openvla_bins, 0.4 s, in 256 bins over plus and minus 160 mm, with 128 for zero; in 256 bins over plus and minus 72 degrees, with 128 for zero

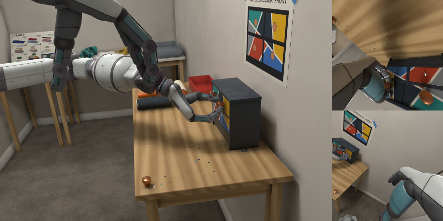R -102 -54 473, 7 92 38, 99 -10 7, 119, tips 21 -14 152, 30 130 154, 6 130 155. L 175 -20 1024, 99 -11 8, -13 -94 30, 15, tips 23 -40 153, 34 -75 154, 9 -77 154. Base. Camera 536, -7 -92 -38

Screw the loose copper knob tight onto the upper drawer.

128 128 128 128 128 128 255 128 128 128 128 128 128 128 128 128 128 128 128 127 128 127 5 129 148 135 129 119 131 129 117 133 128 128 128
